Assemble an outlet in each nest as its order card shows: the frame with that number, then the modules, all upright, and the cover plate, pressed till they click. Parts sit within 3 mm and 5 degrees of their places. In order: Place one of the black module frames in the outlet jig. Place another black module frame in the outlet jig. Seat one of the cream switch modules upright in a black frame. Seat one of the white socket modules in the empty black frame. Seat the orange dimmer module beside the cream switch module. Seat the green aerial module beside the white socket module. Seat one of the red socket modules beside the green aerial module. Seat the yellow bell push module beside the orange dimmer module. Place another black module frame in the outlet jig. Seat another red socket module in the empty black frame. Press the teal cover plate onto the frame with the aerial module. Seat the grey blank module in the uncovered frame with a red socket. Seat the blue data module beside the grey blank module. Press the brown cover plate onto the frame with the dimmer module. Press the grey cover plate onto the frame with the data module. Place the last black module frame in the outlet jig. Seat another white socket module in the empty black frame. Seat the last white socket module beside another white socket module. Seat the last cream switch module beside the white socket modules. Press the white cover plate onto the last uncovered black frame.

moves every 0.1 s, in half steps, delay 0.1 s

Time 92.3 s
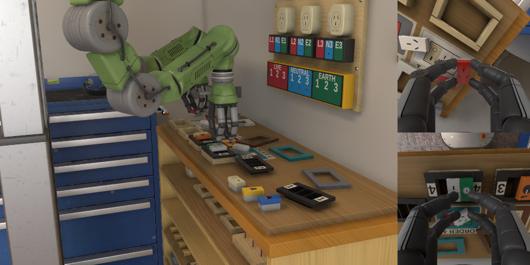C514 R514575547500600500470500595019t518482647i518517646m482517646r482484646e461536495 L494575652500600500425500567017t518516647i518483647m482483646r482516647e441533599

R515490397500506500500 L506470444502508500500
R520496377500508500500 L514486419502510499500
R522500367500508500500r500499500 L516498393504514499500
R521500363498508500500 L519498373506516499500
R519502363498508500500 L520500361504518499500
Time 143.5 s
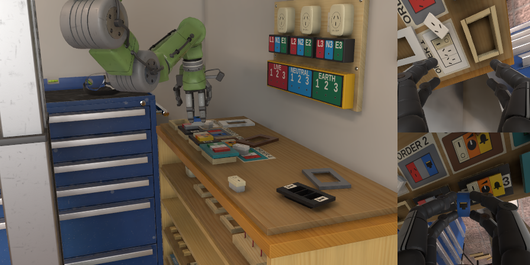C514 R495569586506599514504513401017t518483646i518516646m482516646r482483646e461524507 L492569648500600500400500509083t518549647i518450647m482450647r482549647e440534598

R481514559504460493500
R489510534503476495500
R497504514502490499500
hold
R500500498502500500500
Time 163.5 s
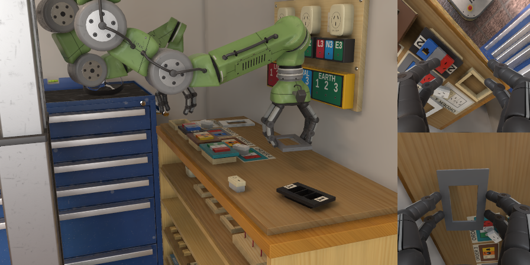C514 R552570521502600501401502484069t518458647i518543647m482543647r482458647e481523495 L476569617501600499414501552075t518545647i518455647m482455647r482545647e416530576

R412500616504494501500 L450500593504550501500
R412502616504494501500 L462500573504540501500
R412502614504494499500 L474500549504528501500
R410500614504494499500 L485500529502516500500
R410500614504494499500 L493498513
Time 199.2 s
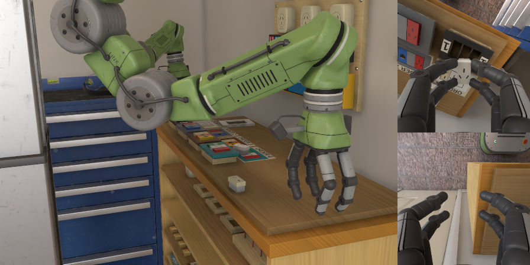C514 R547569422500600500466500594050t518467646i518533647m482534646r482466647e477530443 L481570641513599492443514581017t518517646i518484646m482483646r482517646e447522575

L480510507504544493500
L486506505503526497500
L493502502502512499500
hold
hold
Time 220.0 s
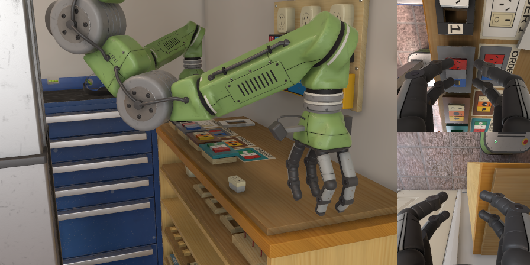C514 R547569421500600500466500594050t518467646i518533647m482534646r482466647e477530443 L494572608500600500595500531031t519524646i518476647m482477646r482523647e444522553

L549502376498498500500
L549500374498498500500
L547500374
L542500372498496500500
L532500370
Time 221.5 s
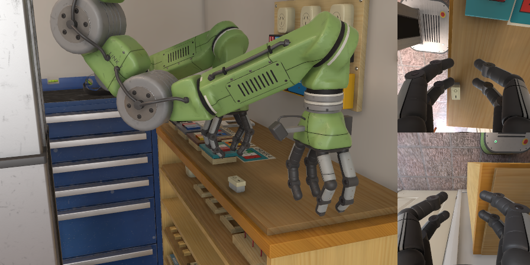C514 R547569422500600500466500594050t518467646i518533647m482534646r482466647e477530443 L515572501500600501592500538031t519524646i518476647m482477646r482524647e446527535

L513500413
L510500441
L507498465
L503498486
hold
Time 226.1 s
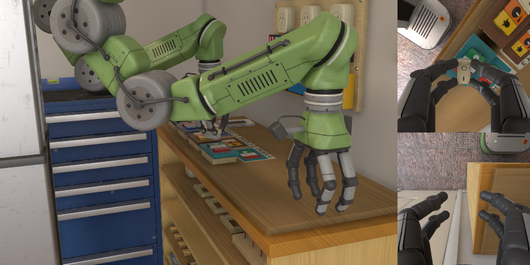C514 R547569422500600500466500594050t518467646i518533647m482534646r482466647e477530443 L506567543503600506554494584017t519517646i518484646m482483646r482517646e431528541

L475502636505462495500
L473500635505462495500
L470500633505462495500
L466500632505462495500
L462500631505462495500
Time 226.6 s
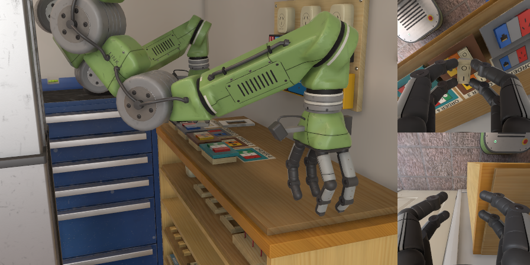C514 R547569422500600500466500594050t518467646i518533647m482534646r482466647e477530443 L499568579505599509522490597017t519517646i518484646m482483646r482517646e430529539

L457500632505462495500
L454502629505462495500
L451504626506462493500
L451508618506464493500
L456512603505470495500
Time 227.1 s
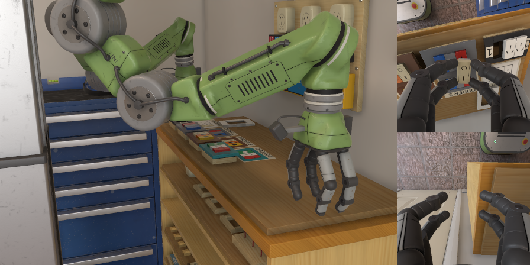C514 R547569422500600500466500594050t518467646i518533647m482534646r482466647e477530443 L488568613507599513487488598017t519517646i518484646m482483646r482517646e438530546

L465516582503476497500
L478516556503482497500
L487510536502488499500
L492504517
L497500503
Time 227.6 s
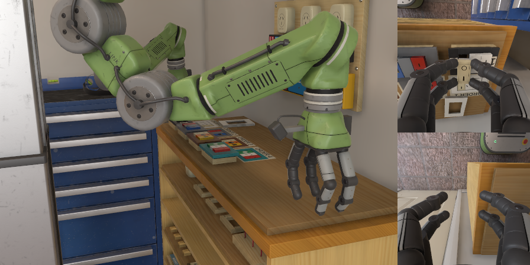C514 R547569422500600500466500594050t518467646i518533647m482534646r482466647e477530443 L481572630507599516469487594017t519517646i518484646m482483646r482517646e441531554

hold
hold
hold
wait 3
L500498498
hold
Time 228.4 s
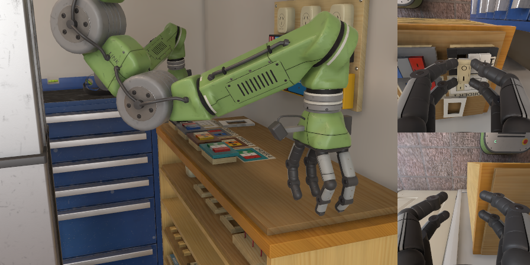C514 R547569422500600500466500594050t518467646i518533647m482534646r482466647e477530443 L481572630506598516470486594017t519517646i518484646m482483646r482517646e441531555

hold
hold
L498508500500498498500
L498516500
L500516500500498498500
L500512502
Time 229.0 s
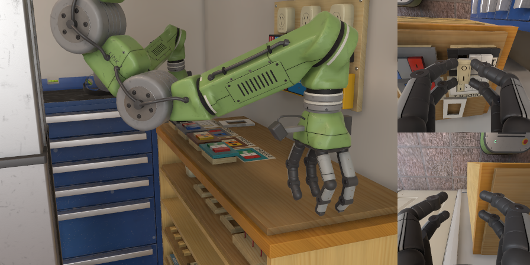C514 R547569422500600500466500594050t518467646i518533647m482534646r482466647e477530443 L481574630507598516469487594017t519517646i518484646m482483646r482517646e441532554

L500510502
L498506500t500491496i500512496m500512496
L497502495502500500500
L496504493500500502500
L497502497488500505500
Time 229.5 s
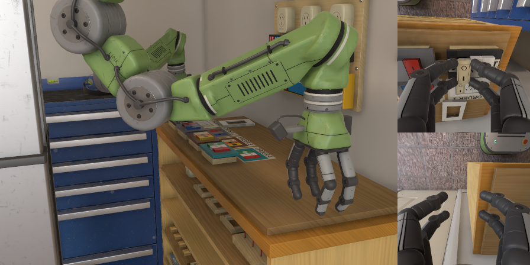C514 R547569422500600500466500594050t518467646i518533647m482534646r482466647e477530443 L482576630507598517468486594017t519517646i518484646m482483646r482517646e441533553

L499502504477500509500
L502504509473500510500
L502502509475500508500
L499500504489500503500
L498500500500500500500t500494498i500510497m500509497r500490497
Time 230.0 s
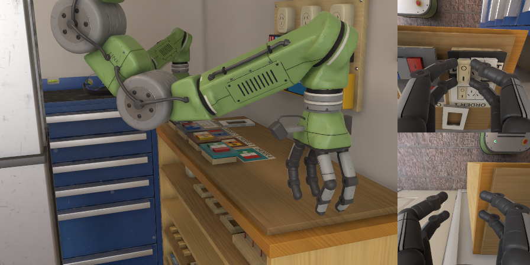C514 R547569422500600500466500594050t518467646i518533647m482534646r482466647e477530443 L482577631500600500469500595017t519517645i518483647m482483646r482516646e446529564

Lt500498499i500503499m500503499r500497499
L498502500t500501500i500499500m500499500r500501500
Lt500501500i500499500m500499500r500501500
L498502500t500502500i500498500m500498500r500502500
hold
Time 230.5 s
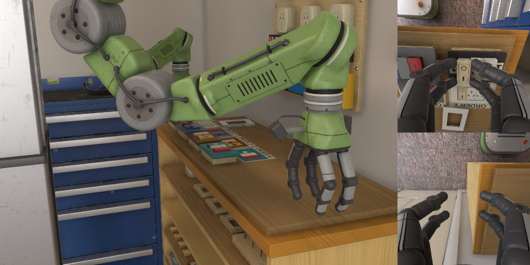C514 R547569422500600500466500594050t518467646i518533647m482534646r482466647e477530443 L482577631500600500469500595020t519518646i518482647m482481646r482518646e446529564

hold
Lr500502500
Lt500499500
hold
Lr500502501
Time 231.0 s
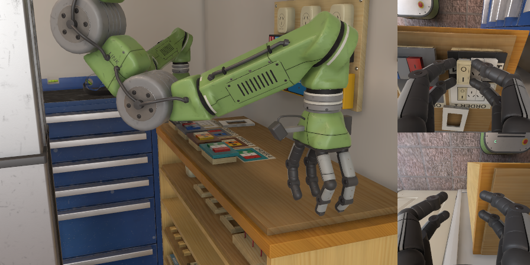C514 R547569422500600500466500594050t518467646i518533647m482534646r482466647e477530443 L482577631500600500469500595023t519520646i518481647m482480646r482519646e446529564

Lr500502501
Lt500501500i500499500m500499500r500503501
Li500498500m500498500r500504501
Lr500505501
hold
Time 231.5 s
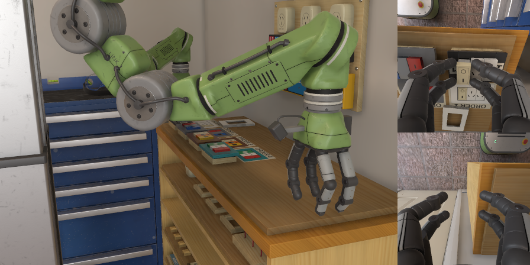C514 R547569422500600500466500594050t518467646i518533647m482534646r482466647e477530443 L482577631500600500469500595023t519520646i518480647m482479646r482519646e446529564

hold
L498490500
L500478500t500500501i500502500m500501500r500501501
L502476500t500497501i500506500m500505500r500495500
L504486501
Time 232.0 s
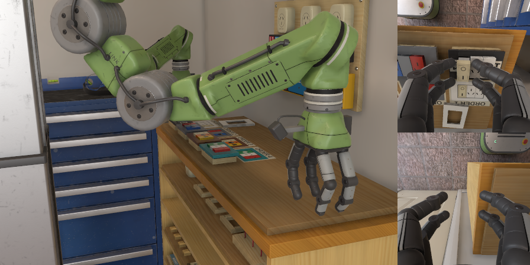C514 R547569422500600500466500594050t518467646i518533647m482534646r482466647e477530443 L482575631500600500469500595024t519520646i518479647m482478646r482523647e446528564

L506494501t500495500i500506499m500505500r500494499
L506496501t500495500i500506500m500505500r500494500
L506496501t500495500i500505500m500505500r500495500
L506496501t500495500i500505500m500505500r500495500
L508498502t500495500i500506500m500505500r500495500
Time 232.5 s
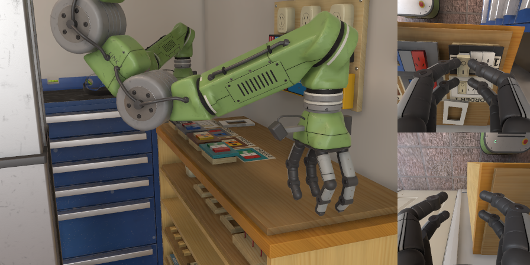C514 R547569422500600500466500594050t518467646i518533647m482534646r482466647e477530443 L484573632500600500469500595008t519513647i518488647m482486647r482514647e447527565

L508498502t500495500i500505500m500505500r500495500
L506500501500502500500t500495500i500505500m500505500r500495500
L506502501t500495500i500504500m500505500r500494500
Lm500505500r500494500
L500500500t500496498i500507497m500505498r500494498
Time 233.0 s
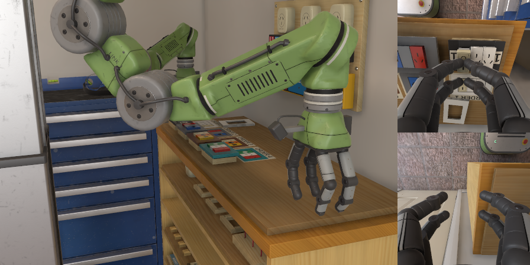C514 R547569422500600500466500594050t518467646i518533647m482534646r482466647e477530443 L486574632500600500469500595000t519506647i518493648m482493647r482507647e449527567

L498506500t500495497i500509496m500506497r500494497
L498512500t500493497i500511495m500509496r500492496
L497518497t500490496i500515493m500513494r500487494
L497526497t500489495i500516493m500514493r500486493
L495534495i500515493
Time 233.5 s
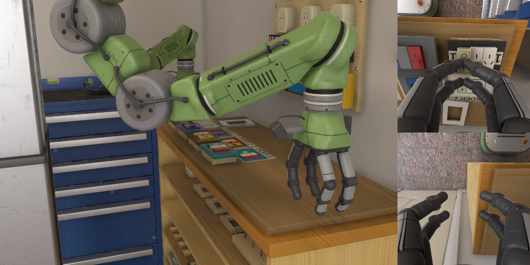C514 R547569421500600500466500594050t518467646i518533647m482534646r482466647e477530443 L486576632500600500469500595000t519506647i518495647m482494646r482506647e449527567

L496536493
L494540492
L494538492
L494538492
hold
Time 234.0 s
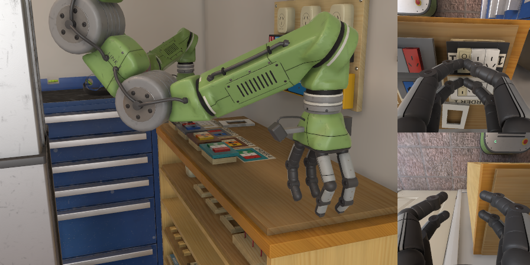C514 R547569421500600500466500594050t518467646i518533647m482534646r482466647e477530443 L486578632500600502469498595000t518505646i518495646m482494646r482505646e449528566

hold
L497510497t500492497i500512495m500511495r500490495
L500486500t500510501i500494501m500493500r500507500
L507476504t500532502i500468502m500468502r500532502
L519474505t500541501i500456501m500457501r500543501
L540480504500504498500t500534499i500462500m500463500r500537500
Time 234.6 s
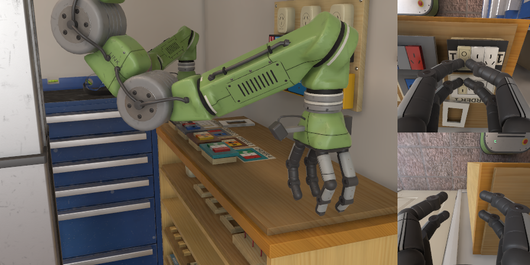C514 R548569422500600500466500594050t518467646i518533647m482534646r482466647e477530443 L487576633500600500469500595011t518516647i518488647m482487647r482513647e449527567

L562484507500506498500
L585490515500506500500
L602496519500506500500
L610498521500508498500
L608498520500508498500m500499500
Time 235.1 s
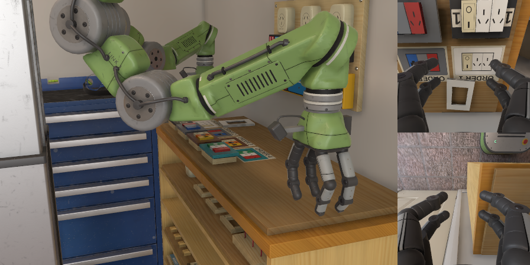C514 R547569421500600500466500594050t518467646i518533647m482534646r482466647e477530443 L506572635499600499474501597083t518550646i518451647m482451647r482549647e460522575

L593498517502508499500
L573496512502506499500
L548496506
L528496503501502496500
L512498501
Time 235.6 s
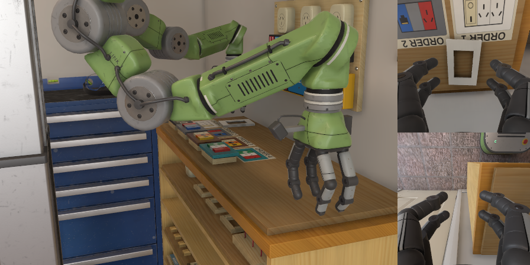C514 R547569422500600500466500594050t518467646i518533647m482534646r482466647e477530443 L529572640499600500480500598083t518550646i518451647m482450647r482550647e475512584

hold
hold
hold
hold
L498512500
L496524499
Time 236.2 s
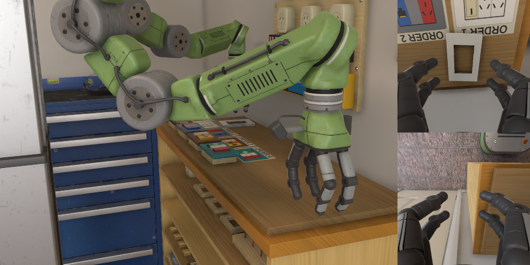C514 R547569422500600500466500594050t518467646i518533647m482534646r482466647e477530443 L530572640501600500480500598083t518550646i518451647m482450647r482550647e476512585

L496530499
L496532499
L497534497
L499532498
L499526498
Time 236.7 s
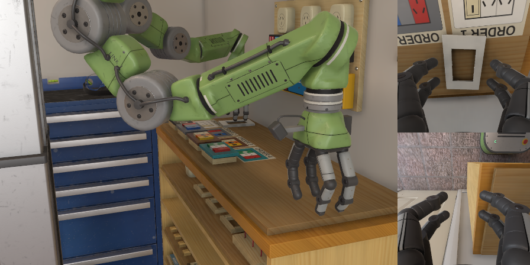C514 R547569422500600500466500594050t518467646i518533647m482534646r482466647e477530443 L530581640500600499480501598083t518550646i518450647m482450647r482550647e476513585

L497522497t500497501i500502500m500502500r500498500
L498514500t500495501i500504500m500505500r500496500
L498506500t500495500
L499502498i500504500m500505500r500495500
L499502498i500504500m500505500
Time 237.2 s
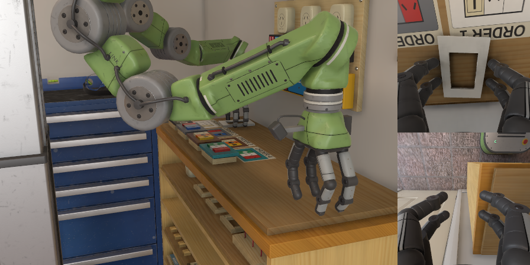C514 R547569422500600500466500594050t518467646i518533647m482534646r482466647e477530443 L530586640501600500480500598077t518545647i518452647m482454647r482548647e476514585

Lt500499500i500505500m500505500
Lt500497500m500505500r500495500
Lt500501500i500505500m500499500r500495500
Lt500501500i500505500m500499500
L496498499t500501500i500505500r500495500
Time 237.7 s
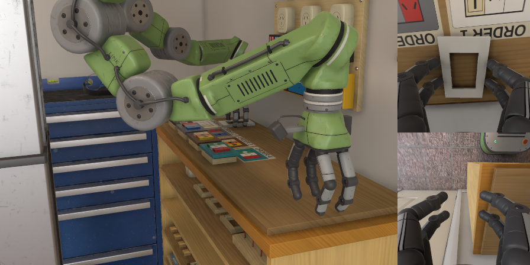C514 R547569422500600500466500594050t518467646i518533647m482534646r482466647e477530443 L530586640501600500480500598073t518544647i518455647m482457647r482545647e477514585

Li500505500
Lt500498500i500502500m500503500r500497500
L499490498t500494500i500508500m500509500r500492500
L499478498t500490499i500513499m500514499r500487499
L498460500t500490499i500515498m500515498r500485498
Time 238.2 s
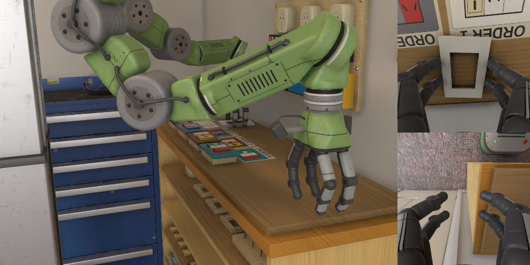C514 R547569422500600500466500594050t518467646i518533647m482534646r482466647e477530443 L530585640501600500480500598071t518544647i518457647m482457647r482544647e476514585

L494446499500498502500m500514498
L484442496500488500500
L472450495502476500500
L454468495502458499500
L435482494500440498500
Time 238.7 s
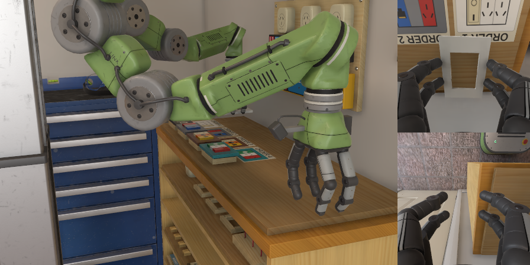C514 R547569422500600500466500594050t518467646i518533647m482534646r482466647e477530443 L527573640501600501471500596069t518543647i518458647m482458647r482543646e474514583

L417494492501422496500
L405498491501410496500
L398500489501406496500
L400500490499406494500
L400504488499406494500
